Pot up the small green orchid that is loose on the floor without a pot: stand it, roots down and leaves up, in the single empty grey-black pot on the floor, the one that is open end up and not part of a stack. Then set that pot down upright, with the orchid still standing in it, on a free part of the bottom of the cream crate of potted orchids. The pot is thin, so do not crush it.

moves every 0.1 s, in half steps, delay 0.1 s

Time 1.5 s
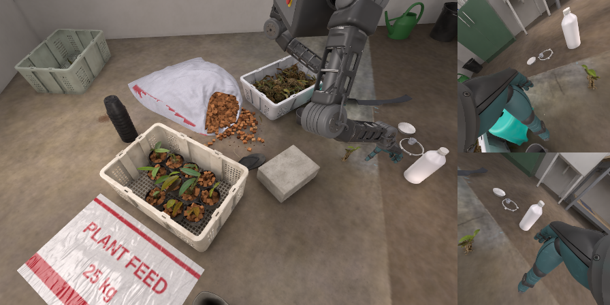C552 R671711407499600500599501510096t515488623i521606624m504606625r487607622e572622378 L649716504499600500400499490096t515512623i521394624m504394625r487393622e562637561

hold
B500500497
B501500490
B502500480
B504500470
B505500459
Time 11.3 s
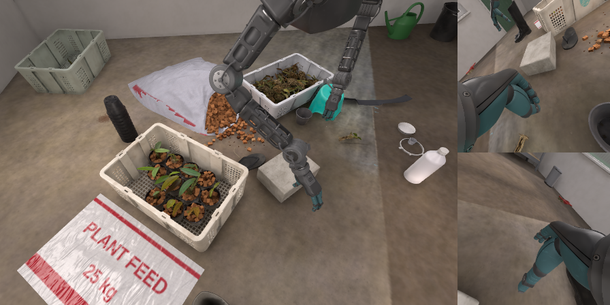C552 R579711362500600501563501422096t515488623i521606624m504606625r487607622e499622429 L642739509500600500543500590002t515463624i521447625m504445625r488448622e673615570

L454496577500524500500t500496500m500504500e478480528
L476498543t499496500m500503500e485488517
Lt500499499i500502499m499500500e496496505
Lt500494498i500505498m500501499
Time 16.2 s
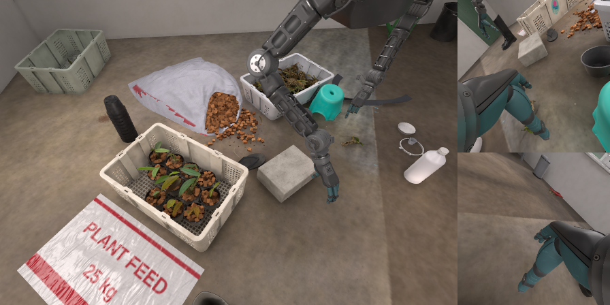C552 R598711371500600501547501412096t515488623i521606624m504606625r487607622e533621452 L685739514500600501564499577070t515511623i515396624m506456574r490460566e726611564

L511514472505464497500t500495501i500503501
L514516472505462497500t500495501i500502500m500500499r500500499
L513516474506462500500t500496500m500501500r500500499
L514516472506462500500r500500499
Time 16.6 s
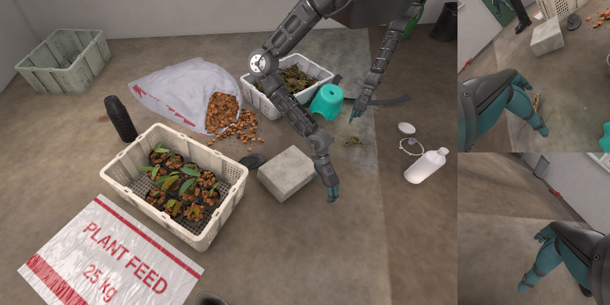C552 R598711371500600501547501412096t515488623i521606624m504606625r487607622e533621452 L687742509500600505543495590062t515506624i515402626m506456574r490460566e718614565

L513514474506462500500i500503499m500500501r500500501
L513514474507462498500t500499499r500500501
L513514474507464498500t500496500i500503500
L512514471507464498500t500495500i500503500
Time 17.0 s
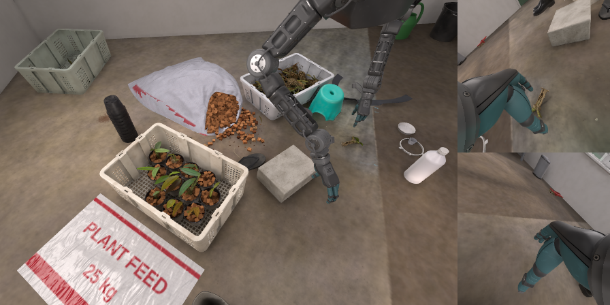C552 R598711371500600501547501412096t515488623i521606624m504606625r487607622e533621452 L689745504498600510517491598057t515503624i515406625m506457574r490460566e709617565

L512514471504462498500i500504500m500500499r500500499
L512514471504462498500t500495501i500507501m500500497r500500497
L511516475507462498500t500495500i500505500m500501500r500500499
L513516474507462498500m500500501r500500501
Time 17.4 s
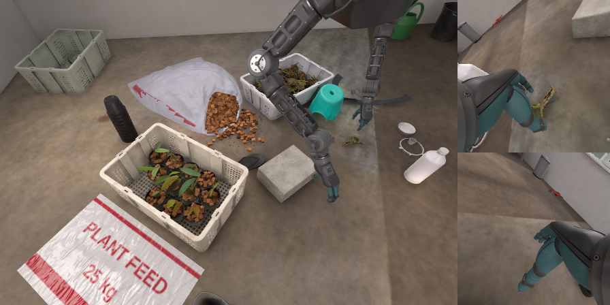C552 R598711371500600501547501412096t515488623i521606624m504606625r487607622e533622452 L692748499496599513491487599050t515498625i515410626m506456573r490460565e699621563

L514514472506464500500
L514514475506466500500t500497500i500502500
L513512477504468498500t500498500
L507508483504476498500t500495500i500506500m500500497r500500497
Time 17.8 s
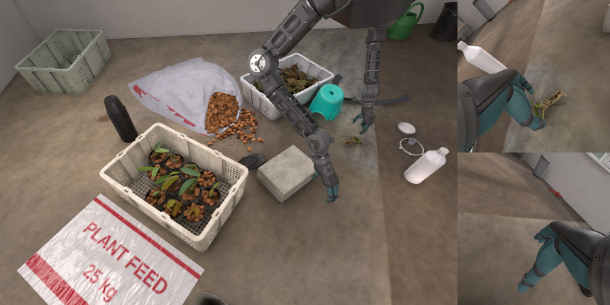C552 R598711371500600501547501412096t515488623i521606624m504606625r487607622e533622452 L694751494492598516467482593043t515493624i515414626m506456574r490460566e689625558

L502506491503486500500t500499500i500501500m500500499r500500499
Lt500495500i500505500m500500498r500500498
L503500500501498498500t500499500i500499500m500500502r500500502
hold
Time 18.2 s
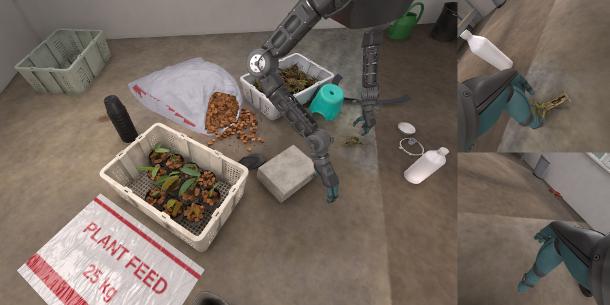C552 R598711371500600501547501412096t515488623i521606624m504606625r487607622e533622452 L695753491491598517456481587038t515490625i515418626m506456573r490460565e683626555

Lt500501500
hold
hold
L501516498t500499500i500501500
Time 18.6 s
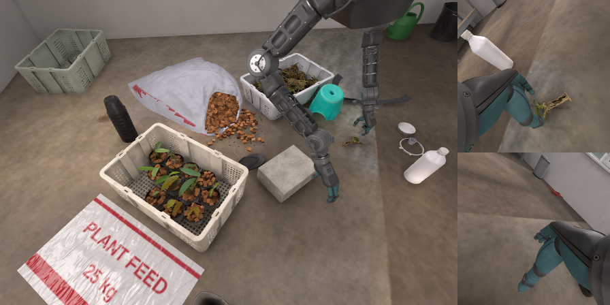C552 R598711371500600501547501412096t515488623i521606624m504606625r487607622e533622452 L695753491491598517455481587038t515489625i515417626m506456574r490460566e682626555

L501532496t500495500i500505500m500500498r500500498
L501550490t500498500i500502500m500500499r500500499
L499560489t500495500i500505500m500500498r500500498
L499564492t500499500i500502500m500500501r500500501
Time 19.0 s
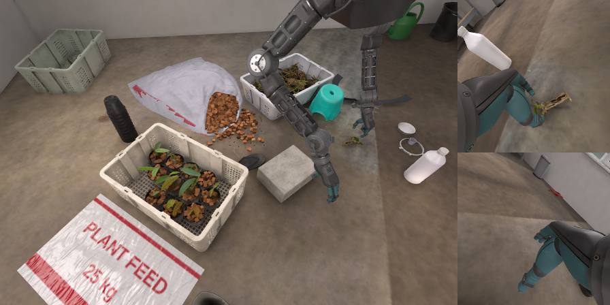C552 R598711371500600501547501412096t515488623i521606624m504606625r487607622e533622452 L695758491491598517455481587033t515486625i516420626m506456573r490460565e681629549

L501560496t500496499i500506499m500500499r500500499
L500554500t500499500i500502500m500500501r500500501
L499548502t500494499i500506499m500500499r500500499
L497538500t500499500i500499500m500500501r500500501
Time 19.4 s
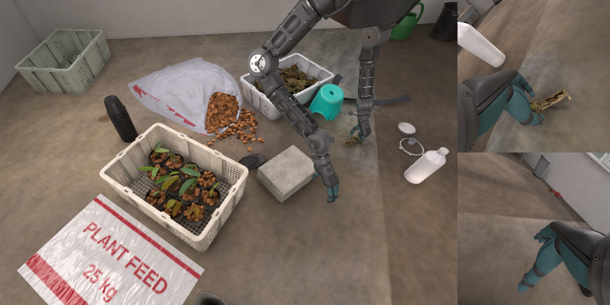C552 R598711371500600501547501412096t515488623i521606624m504606625r487607622e533622452 L695771489491598517455481587028t515483624i516425625m506456573r490460565e678635532

L498528499m500500501r500500501
L502522501
L502518501
L500510500500500500500
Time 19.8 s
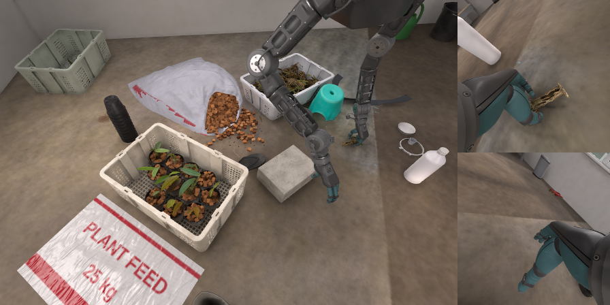C552 R598711371500600501547501412096t515488623i521606624m504606625r487607622e533622452 L695777489491598517456481588027t515482624i516424625m506456574r490460566e680638518

hold
hold
Li499498500
Li499498501
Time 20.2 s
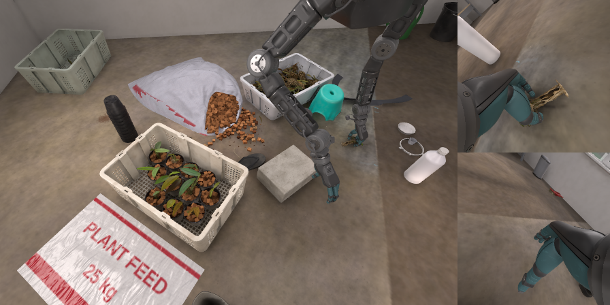C552 R598711371500600501547501412096t515488623i521606624m504606625r487607622e533621452 L695778489491598517456481588026t515482624i516425625m506456574r490460566e683638515

L502504501i499498501
L502506501
L500508503i500496501
hold
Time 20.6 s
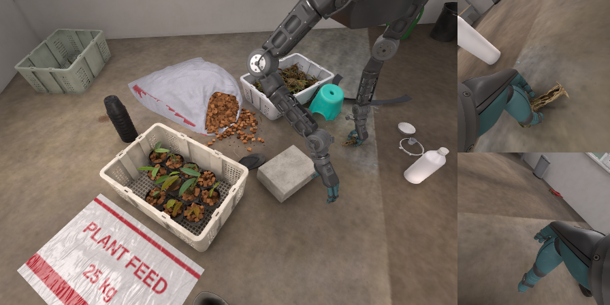C552 R598711371500600501547501412096t515488623i521606624m504606625r487607622e533621452 L695778488491598516456482588025t515482624i515427625m506456574r490460566e684638514

Li499492501
Li499490501
Li499488501
L498504509t500499500i499490501
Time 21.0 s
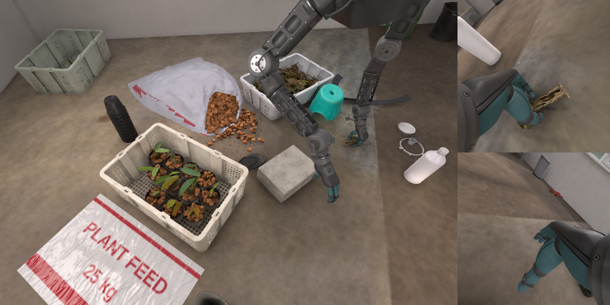C552 R599711371500600501547501412096t515488623i521606624m504606625r487607622e533622452 L695779488492599515455483588025t515482624i515429624m506456574r490460566e685638513

L499500510i499490502
L499496507t500495500i499498502e482498527
L499496504i500502501e487498523
Lt500495500i500506500e498498509
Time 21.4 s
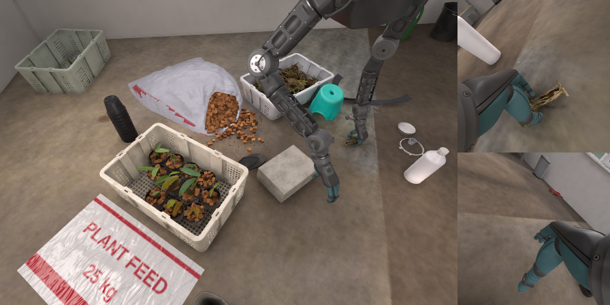C552 R598711371500600501547501412096t515488623i521606624m504606625r487607622e533622452 L695778489491598516456482588025t515481624i515425626m506456574r490460566e683638516

Lt500496500i500509499
Lt500496500i500507499
Li500506499
Lt500497500i500505500
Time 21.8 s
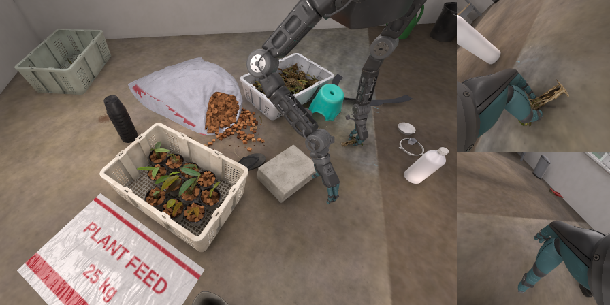C552 R598711371500600501547501412096t515488623i521606624m504606625r487607622e533622452 L695778489491598517456481588016t515475624i515433625m506456574r490460566e683638517

Lt500497500
Lt500496500i500504500
Lt500501500i500501500
Lt500497499i501504499m500500499r500500499
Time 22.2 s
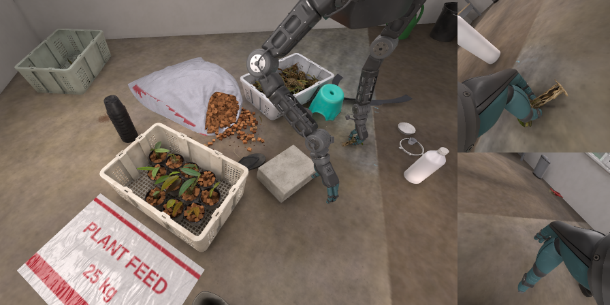C552 R598711371500600501547501412096t515488623i521606624m504606625r487607622e533622452 L695778489491598517456481588011t515473624i515437626m506456574r490460566e683638517

Lm500500497r500500497
Lt500495499i500505499
Li500504499m500500497r500500497
Lm500500497r500499498
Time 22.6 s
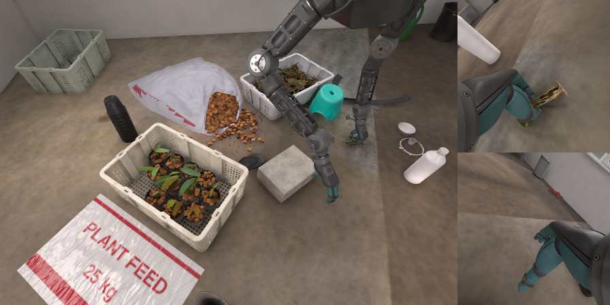C552 R598711371500600501547501412096t515488623i521606624m504606625r487607622e533622452 L695778489491598517456481588010t515472624i516438625m506456572r490460564e683638517

Lr500499498
Lm500500498
hold
L502492501498500499500t500497499i500502499
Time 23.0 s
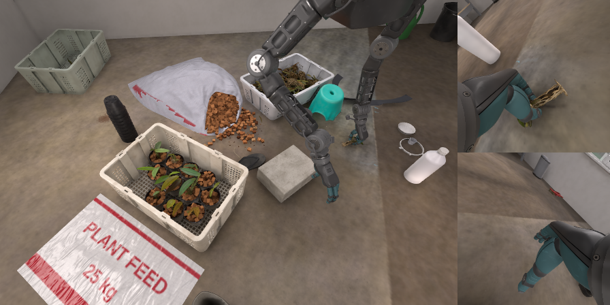C552 R598711371500600501547501412096t515488623i521606624m504606625r487607622e533622452 L695778489491598517456481588010t515472624i515438625m506456569r490459561e683638517

L500478503495500496500t500497500
L499462504493500496500t500498500m500500501r500500501
L496450505491500495500i500502500e463476587
L497442503488500495500i500501500m500500502
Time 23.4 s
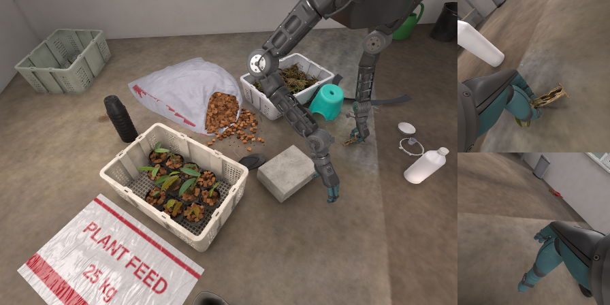C552 R598711371500600501547501412096t515488623i521606624m504606625r487607622e533622452 L695773489493599514455485588011t515473624i515438625m506456569r490459561e677636525

L496440502487500494500r500501501
L502440501487500494500m500500502r500501501
L497440500487500494500t500499500
L499446502490500494500r500500501
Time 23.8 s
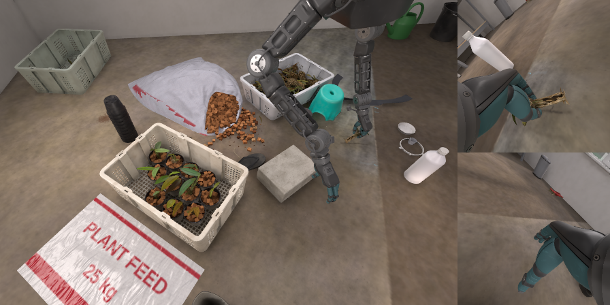C552 R598711371500600501547501412096t515488623i521606624m504606625r487607622e533621452 L695761489497600505455494589011t515472624i515437625m506456571r490460563e671631540

L499456502491500495500e487476539
L502472501
hold
L503498500498500499500
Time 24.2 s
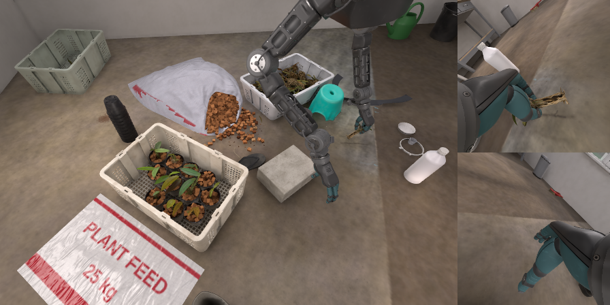C552 R598711371500600501547501412096t515488623i521606624m504606625r487607622e533621452 L694753490500600501455499589011t515473625i515437625m506456571r490459563e667626549

Lm500500501
L498500499
hold
hold
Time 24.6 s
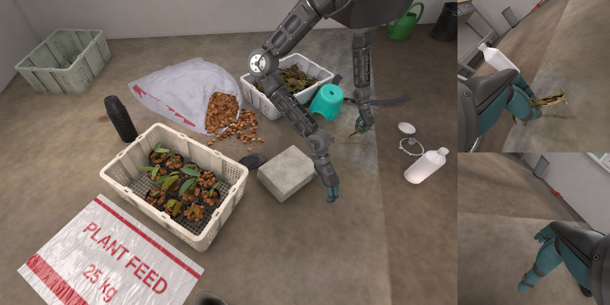C552 R598711371500600501547501412096t515488623i521606624m504606625r487607622e533621452 L695753489500600500455500589011t515473625i515437625m506456572r490459563e667625549

Lt501497499
Lt501496499i500503499m500500499
L500500500r500500499e512500508
Lm500500498e516500509
hold
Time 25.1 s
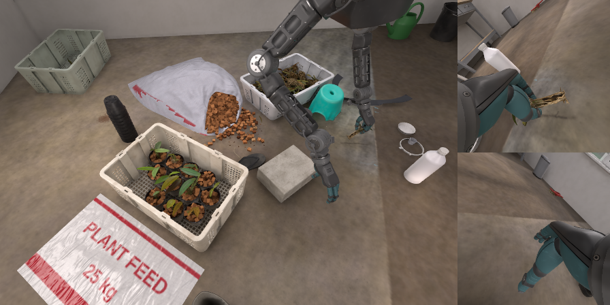C552 R598711371500600501547501412096t515488623i521606624m504606625r487607622e533621452 L695753489500600500455500589010t516472624i515437625m506456572r490459563e668625549

hold
Le512502508
hold
Le516502509
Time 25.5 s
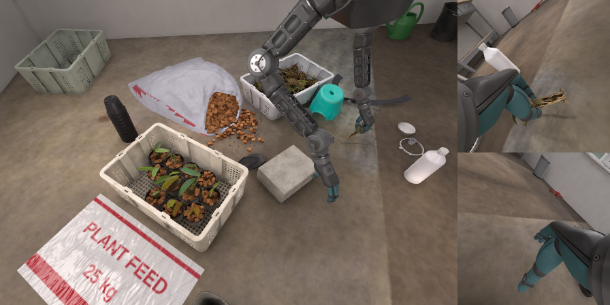C552 R598711371500600501547501412096t515488623i521606624m504606625r487607622e533621452 L695753489500600500455500589010t516472624i515437625m507456570r490459563e670626550

hold
Le516500506
hold
Le517502507
